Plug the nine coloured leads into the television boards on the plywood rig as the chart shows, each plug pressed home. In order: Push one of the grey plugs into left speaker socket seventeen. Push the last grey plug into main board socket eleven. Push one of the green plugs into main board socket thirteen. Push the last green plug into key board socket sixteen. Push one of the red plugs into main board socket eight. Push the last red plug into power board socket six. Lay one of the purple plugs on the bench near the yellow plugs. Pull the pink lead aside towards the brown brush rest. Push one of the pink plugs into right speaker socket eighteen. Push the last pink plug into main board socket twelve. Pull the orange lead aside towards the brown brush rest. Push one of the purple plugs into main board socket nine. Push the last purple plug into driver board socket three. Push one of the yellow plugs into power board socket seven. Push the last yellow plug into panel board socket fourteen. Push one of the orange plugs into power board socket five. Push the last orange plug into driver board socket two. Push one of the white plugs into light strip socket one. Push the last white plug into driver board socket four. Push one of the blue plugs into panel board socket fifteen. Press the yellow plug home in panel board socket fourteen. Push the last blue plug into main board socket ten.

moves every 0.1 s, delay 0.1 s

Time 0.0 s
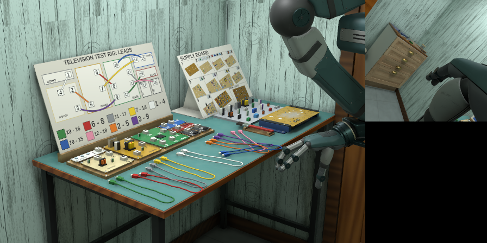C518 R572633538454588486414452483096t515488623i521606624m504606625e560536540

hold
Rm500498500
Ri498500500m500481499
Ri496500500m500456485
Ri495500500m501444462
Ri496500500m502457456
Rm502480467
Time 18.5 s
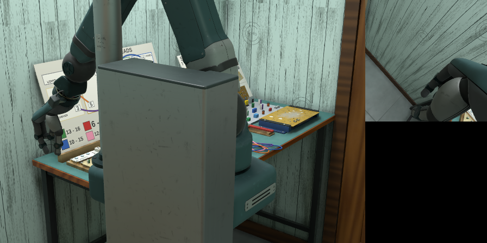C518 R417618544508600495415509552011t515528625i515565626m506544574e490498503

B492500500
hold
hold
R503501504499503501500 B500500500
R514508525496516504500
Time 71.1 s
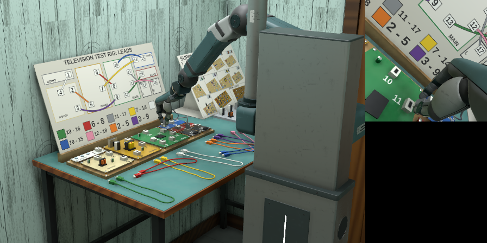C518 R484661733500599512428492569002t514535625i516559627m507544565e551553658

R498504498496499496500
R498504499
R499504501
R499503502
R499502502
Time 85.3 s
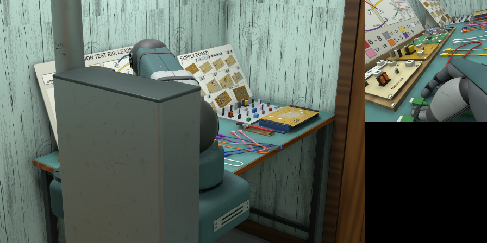C518 R453675628431556546556500583011t516528625i516565625m506544574e480564554

R500502500500500500500i500496500
Rt498506500i500495500
Rt498505500i500495500
R500502500t498506500i500494500
Rt499505498i501495498
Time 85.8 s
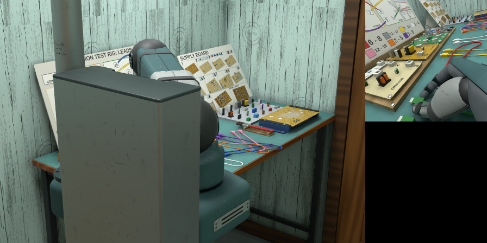C518 R453675628431556546556500583003t517534625i516561626m506544574e480564554

R500501500t500511496i502489496m500500497
R500494500t500517493i503484493
R500484500t500518493i502484494m500500497
R500477500t500516495i502485495m500500497
R500477500t501510497i501490497m500500497
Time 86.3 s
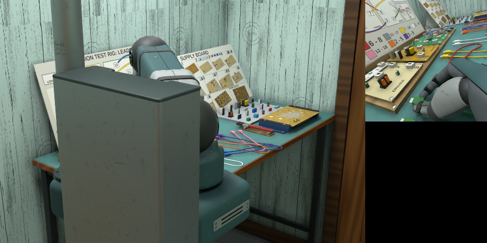C518 R453670628431556546556500583001t516536624i516559625m506544571e481559553

R500486500t500508498i501492498m500500497
Rm500500497
R499499500m500500497
Rt501508497m500500497
hold
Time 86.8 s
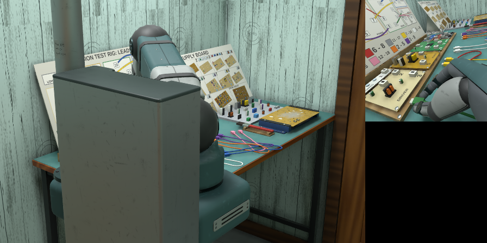C518 R453666628431556546556500583001t515536625i515560626m506544566e481555552

Rm500500497
R499484500498498496500
R497455500493495489500
R496432500491491483500t501509498i501490497m500501499
R495424498490488481500
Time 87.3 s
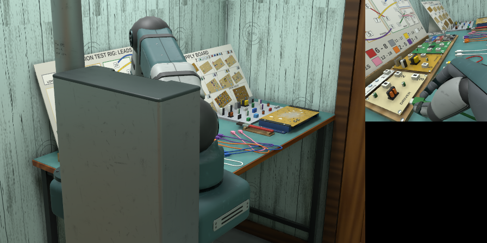C518 R452651628437568537550499587002t516535624i516560626m507545564e482539546

R494424498490486480500t502511497i502489496
R493425499491484479500t502513496i502488496
R493426499492482479500t502515495i502486495
R493427498494480479500t502516494i503485494
R492430498496477478500t502518493i503483493
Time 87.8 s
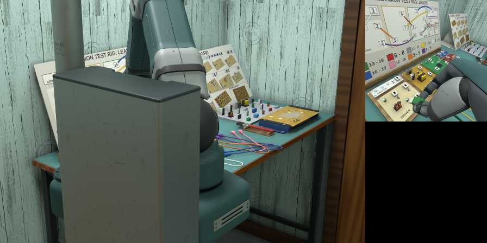C518 R450618627456589513527499596001t516536625i516559626m507545563e486513526

R492433498497475478500
R492436498499473478500t502517494
R492439497501471478500
R491442496504469478500t501514495i502485495m500500499
R491446495506469479500t501516494i503484494
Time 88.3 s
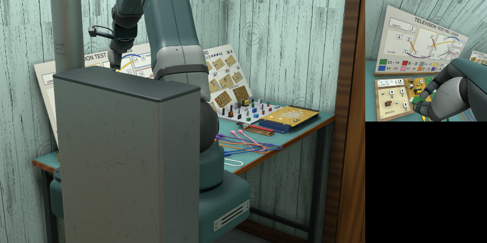C518 R448583625496600500475499597001t517536624i516559625m507545563e486507517

R492448494508469480500t501514495i503485495
R493450494510470481500t501516495i503483494
R494449493513471482500t501511497i502488496
R495450493514473484500t500507498i500491497
R496461494512480488500
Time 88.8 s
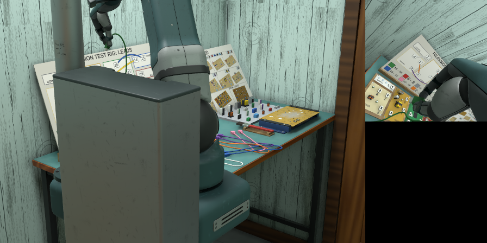C518 R446559623522595521433499574002t517536625i516559626m507545562e487503509

R498480497506490494500
hold
hold
hold
R500500499
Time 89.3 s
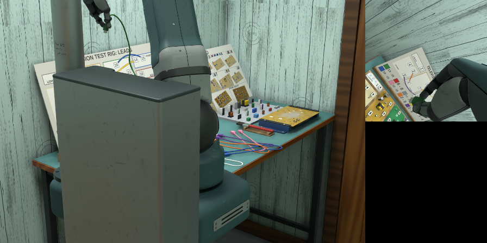C518 R445551622527591532424500564002t516535625i516559625m507545562e487502507

hold
hold
hold
hold
hold
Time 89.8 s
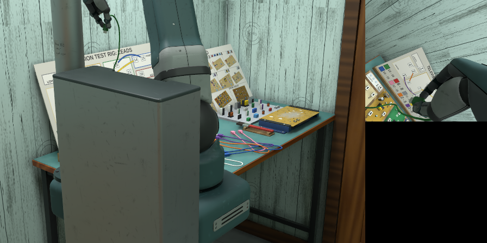C518 R445551622527591532424500565002t516535625i516559625m507545562e487502507

B502500500
B507500500
R501500500 B516500500
B525500501
B533500501
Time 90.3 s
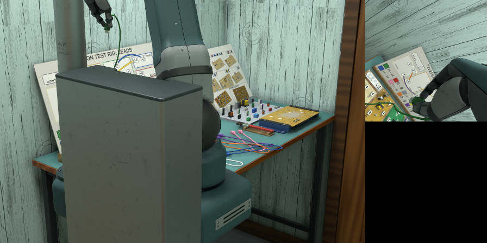C518 R449551626527591532424500565002t516535625i516559625m507545562e491502511

B541500502
B548500502
B555500502
B560500502
B565500503
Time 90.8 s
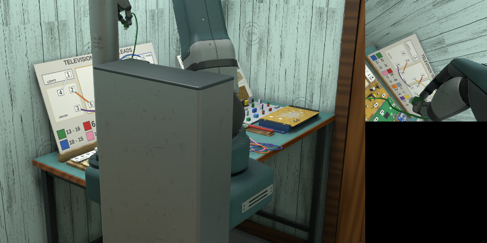C518 R464551646527591532423500564002t516535625i516559625m507545562e507502531

B569500503
B572500503
B574500503
B575500503
B575500503
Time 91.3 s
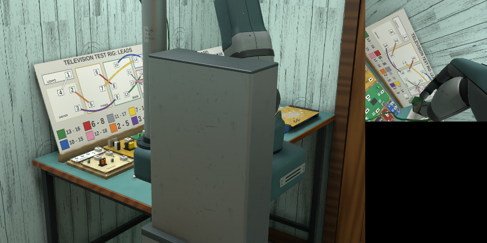C518 R484551671526591532423500563002t516535625i516559625m507545562e531502559

B574500503
B571501503
B567501503
B563500501
B557500500
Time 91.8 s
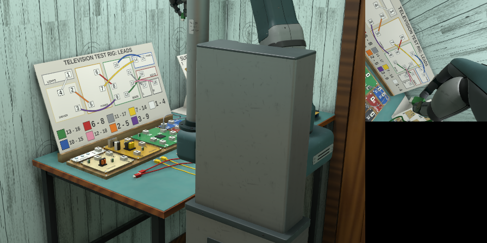C518 R506552698526591532422500562002t516535625i516559625m507545562e553502586

B552500501
R500499499 B545500502
B538500501
B530500501
B521500501
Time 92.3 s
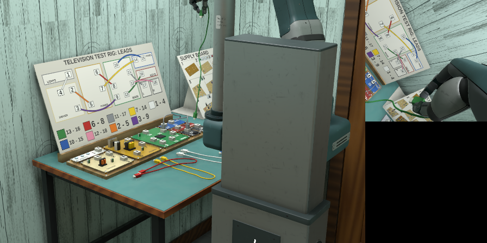C518 R520551717526591532422500562002t516535625i516559625m507545562e567501604

B512500501
hold
hold
hold
hold
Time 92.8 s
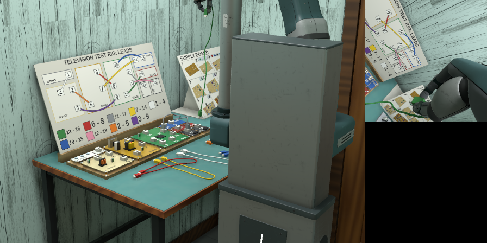C518 R523551720526591532422500562002t516535625i516559625m507545562e569501606

hold
hold
hold
R493504473497501502500
R485507447494501505500
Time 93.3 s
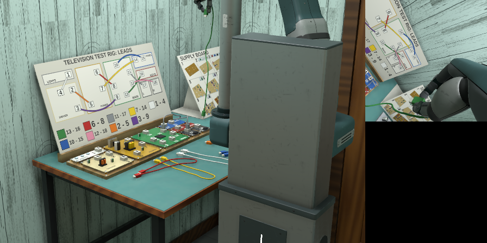C518 R522552717525592531422500562002t516535625i516559625m507545562e569500604

R482507431493501506500
R481508430492501506500t501510497i502490497
R480510432491501506500t501512496i502488496
R481510437492501505500t501514495i502487495
R487506457494501504500t501515495i502485495
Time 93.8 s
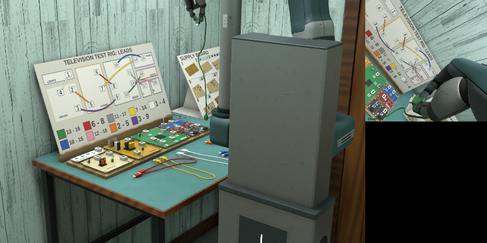C518 R512557683515597519423500564002t517536624i516559625m507545562e576494583

Rt502517494i503483494
R497501497499500500500
R498500500t501512496i502488496
Rt500508498i501492497
hold
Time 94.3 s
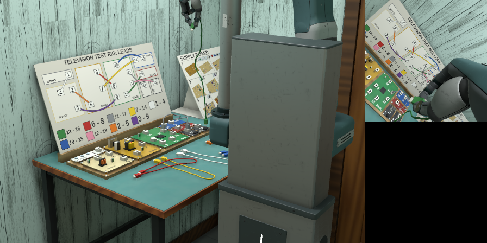C518 R510558678514598517423500564001t517536624i516559626m507545562e577494581

hold
R499500501
R499500500
hold
hold
